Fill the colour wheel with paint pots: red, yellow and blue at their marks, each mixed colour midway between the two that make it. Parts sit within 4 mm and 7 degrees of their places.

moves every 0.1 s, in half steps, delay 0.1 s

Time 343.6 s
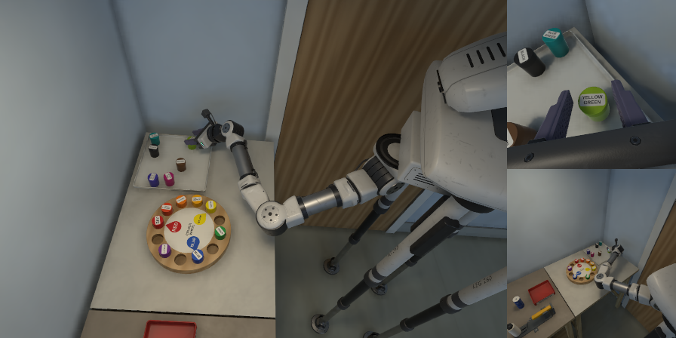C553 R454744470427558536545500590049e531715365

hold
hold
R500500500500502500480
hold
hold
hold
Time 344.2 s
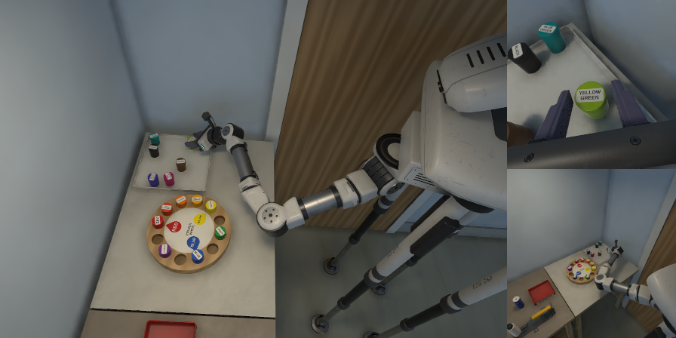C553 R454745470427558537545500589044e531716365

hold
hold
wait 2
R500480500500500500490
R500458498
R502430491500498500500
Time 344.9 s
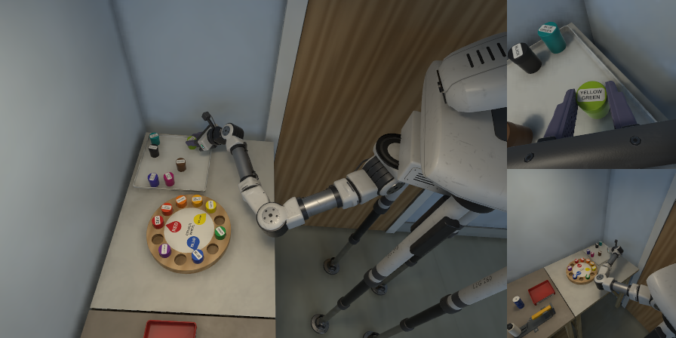C553 R454743470427558537545500589035e531714365

R508418476500496500500
R520424445500494500500
R531442415500490500500
R539464395502488500500
R541480386500484500500
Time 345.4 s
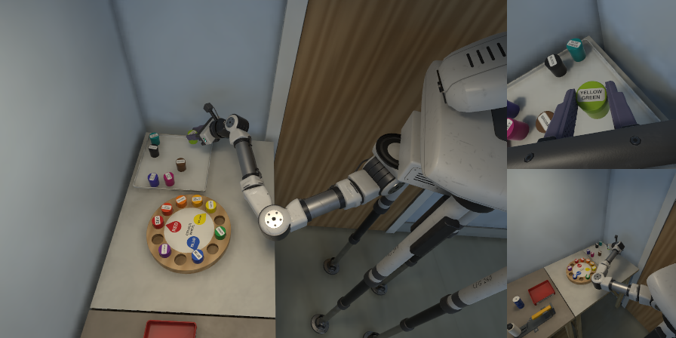C553 R459726457425558533540500591035e534707352

R543492382500482500500
R543498382500480500500e560520421
R543502382500480498500
R543502384500480498500
R543502382500480500500
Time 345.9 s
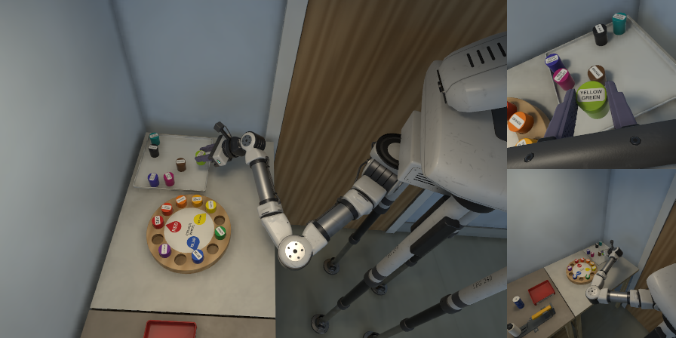C553 R470724427421558521526500597035e549711331

R545504382500480500500
R545506382500480498500
R543508384500482498500
R541516386500484498500
R541524392500486500500
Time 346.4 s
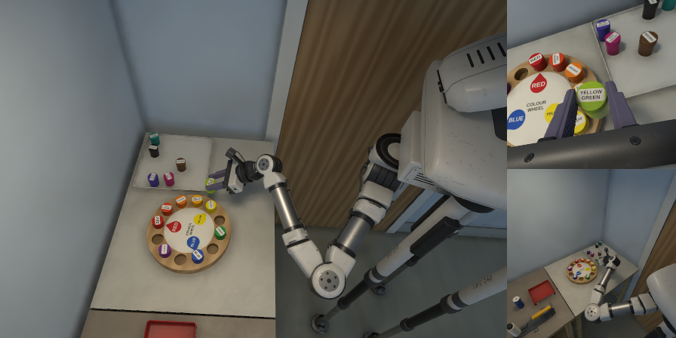C553 R481725398419558508510500600035e573714315

R532536414500490500500e596528469
R523544441500494500500
R512544469
R506536487500498500500
R502522498
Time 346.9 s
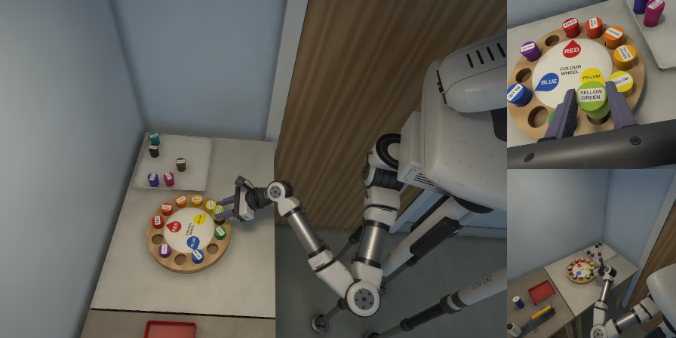C553 R487734381418558503503500600035e590720310

hold
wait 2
R500500500
R500504500
R500508502
R500510502
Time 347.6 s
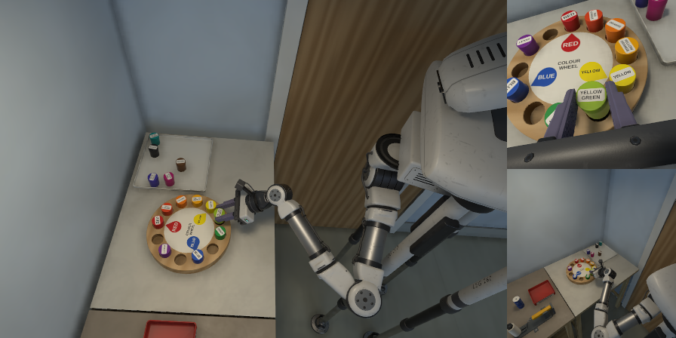C553 R487737381418558502503500600035e590721310

R500510500
R502512500
R502512500
R500512500
R500512500
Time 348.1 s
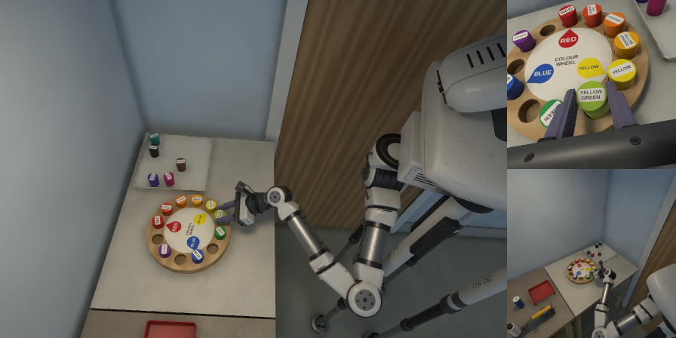C553 R488739381418558502503500600035e591722311

R500512500
R500512500
R500512500500500500510
R500510500500500500507
hold
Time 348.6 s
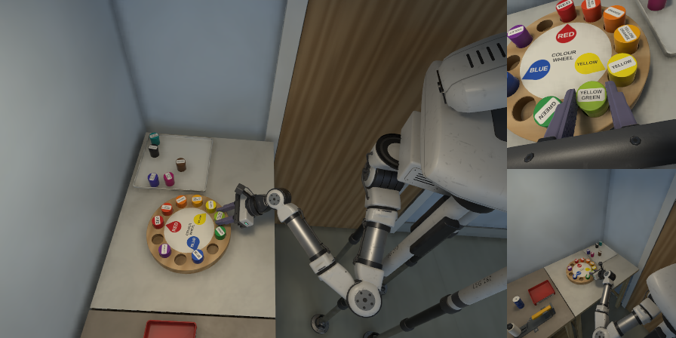C553 R488743381418558502503500600035e592723311

hold
hold
hold
R500482500
R498464502
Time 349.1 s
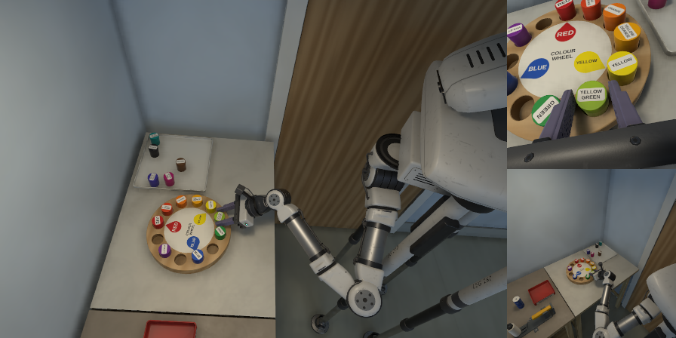C553 R488742381418558502503500600042e592723311

R487446517e460480502
R472440534500502500503e433478513
R454450558
R439464575500502500500
R431478586500504502500
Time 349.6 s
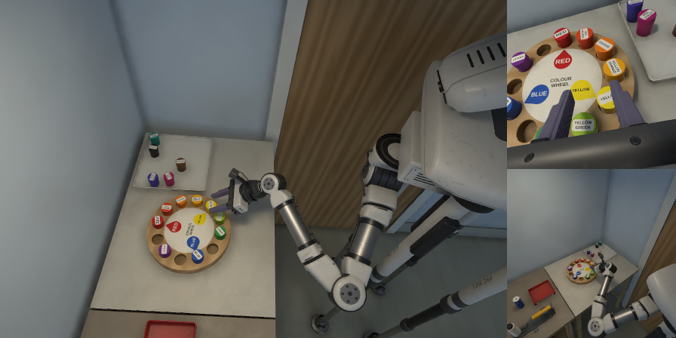C553 R479730392419558503504500600045e573717316

R430486591
R431494588498504502500
R431498588498506502500
R429498589500506502500
R430498591500506502500
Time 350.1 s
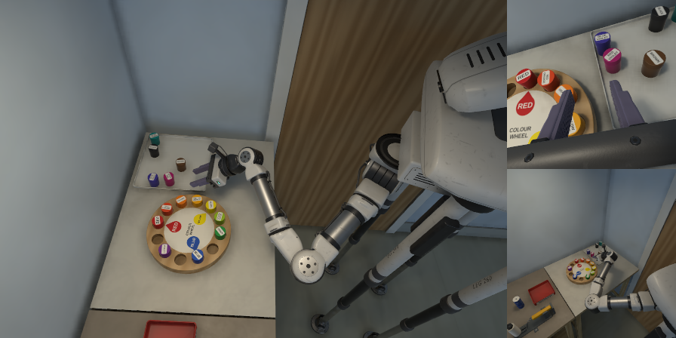C553 R461728415418558507508500600045e549714332

R431500588500506502500
R431500588501506504500
R429500589500506502500
R429500589500506502500
R429500587500506502500
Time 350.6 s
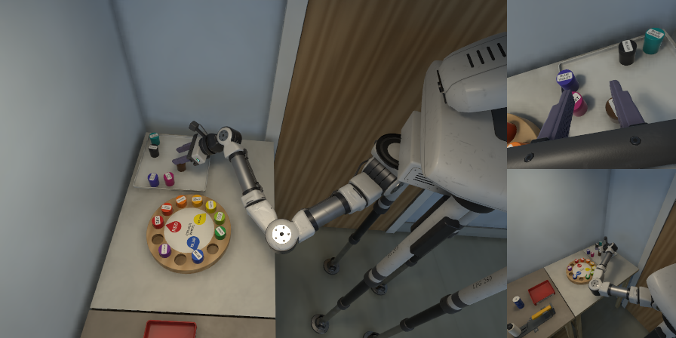C553 R443728438418557511513500599045e534709353

R431500587500506502500
R431502588500506502500
R431502586
R432508582501504504500
R437514577
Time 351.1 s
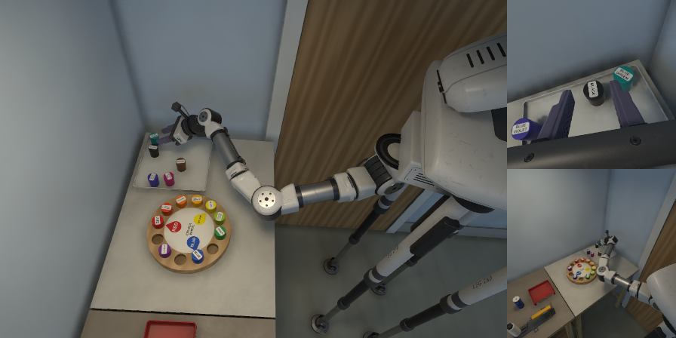C553 R426729460418556514517500599045e525704378

R447520563500504502500
R458522549
R473526528
R485526515
R493518503
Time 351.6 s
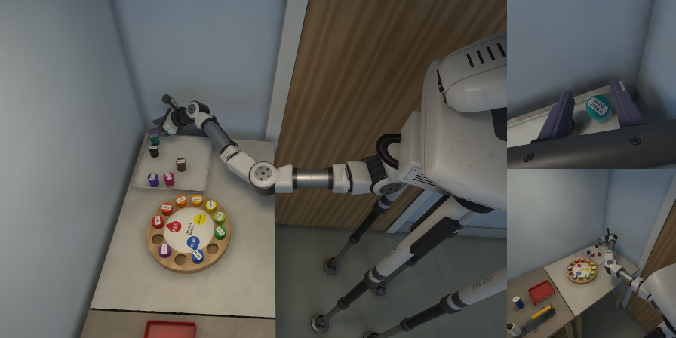C553 R417735472418556515518500598045e524704395

R498506500
hold
hold
R498514498
R498530498
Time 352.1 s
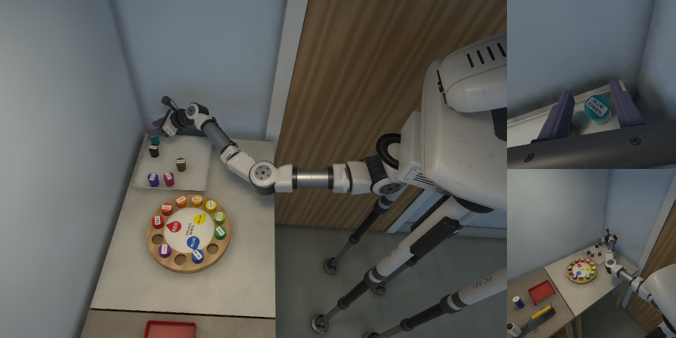C553 R416736472418556516518500598045e524704395

R498542498
R500542500
R500536500
R500526500
R500514500
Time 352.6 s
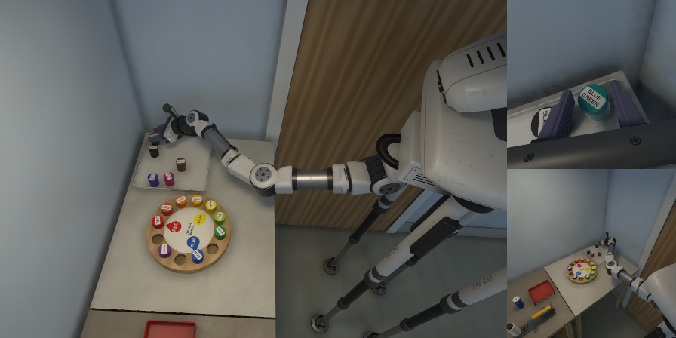C553 R416745472418556515518500598045e525708397

hold
hold
R500500500500500500484
hold
hold
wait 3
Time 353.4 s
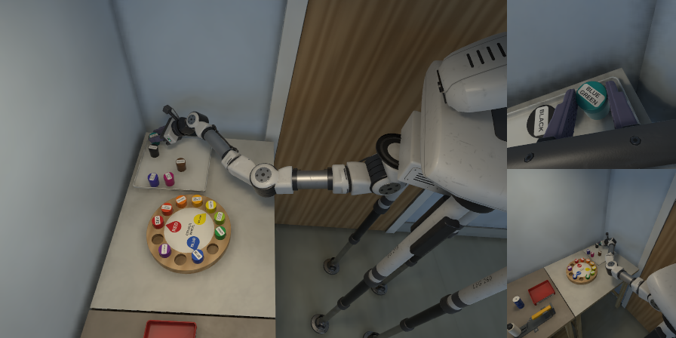C553 R416746472418556516518500598035e525709397

hold
hold
R500500500500500500490
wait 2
R500482500
R500462498
R503436493
R510422486
R523424459500496500500
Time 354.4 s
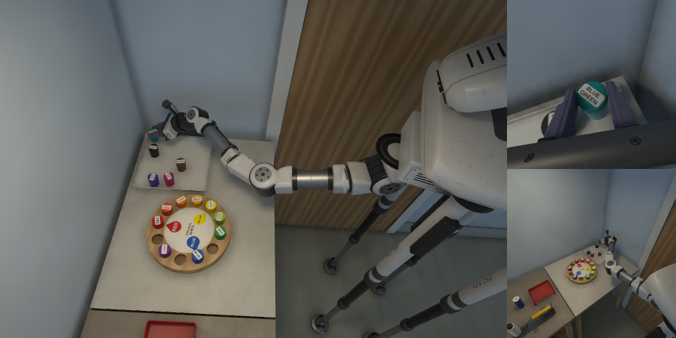C553 R417735471418555516518500598035e524705393

R540440431500492500500e498484415
R550460409500490500500
R555474402500488500500
R556490400500486500500
R556496400500484500500
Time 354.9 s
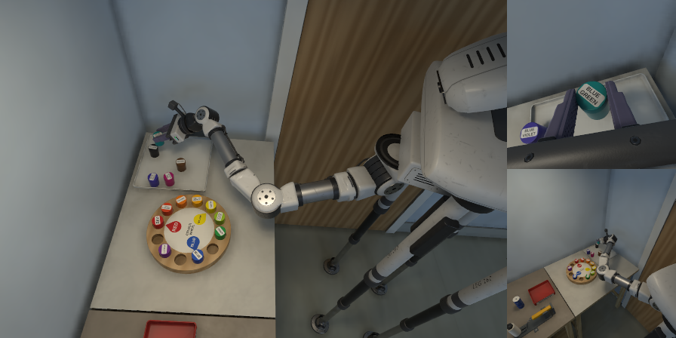C553 R429724449417555508510500600035e527705369

R558500397500482498500
R557502395500482498500
R557504395500482500500
R558504397500480500500
R560502397500480498500
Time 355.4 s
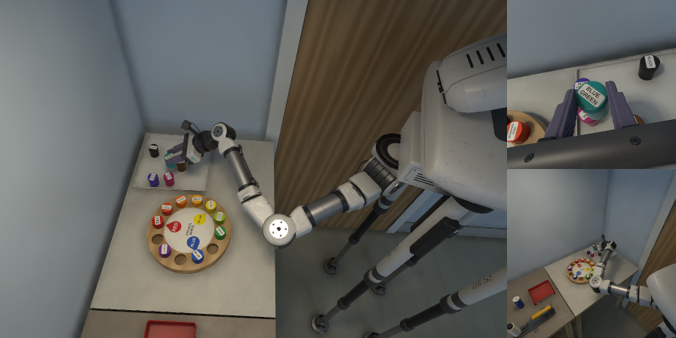C553 R444724423417555496494499600035e536710348

R560502397500480498500
R559502395500480500500
R557502395500480500500
R557502395500480498500
R560502397500482498500
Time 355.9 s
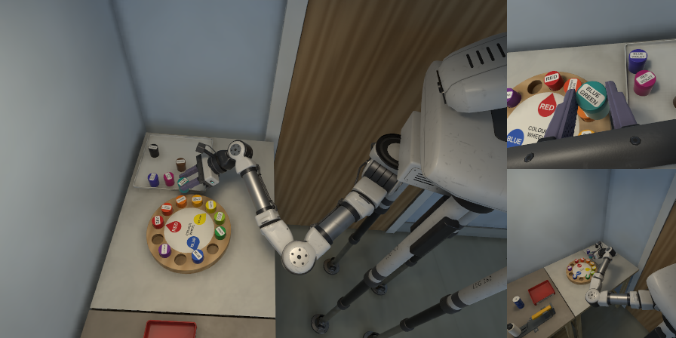C553 R459724397419555482478500598035e550714331

R560502397500482500500
R560504397500482500500
R560506397500484498500
R558508399500486498500
R557516402500486500500
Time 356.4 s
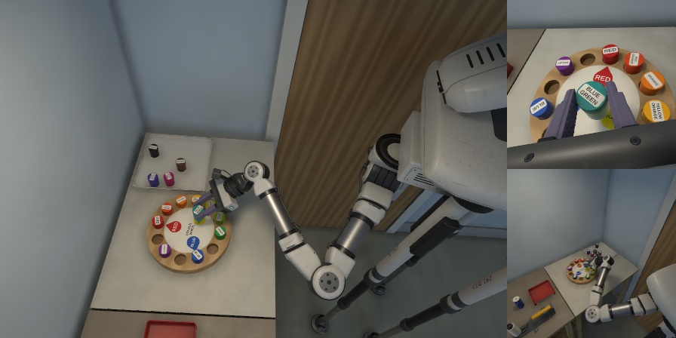C553 R474725371422556471465500594035e570717317

R552524411500488500500
R541534429500492500500
R529540452
R516540475500498498500
R506532491
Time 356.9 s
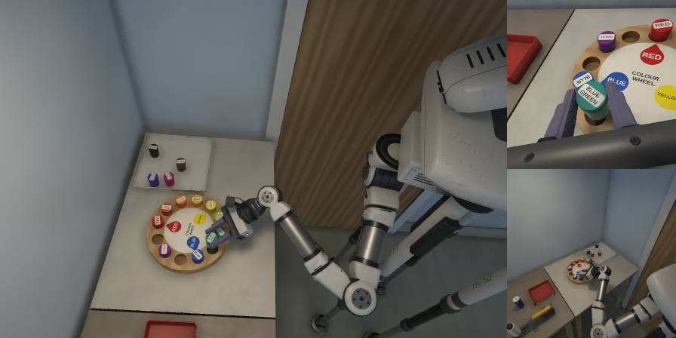C553 R484733355424556466459500591035e589721311

R502518498
R500508500
hold
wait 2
R498502500
R498506498
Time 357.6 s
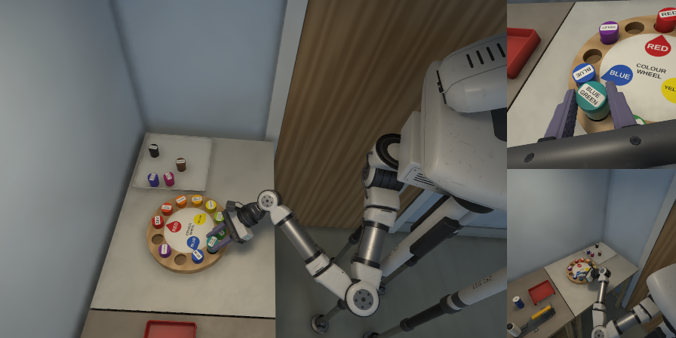C553 R484736354425556466459500591035e589722311

R498510500
R500512500
R500514500
R500512500
R500512500
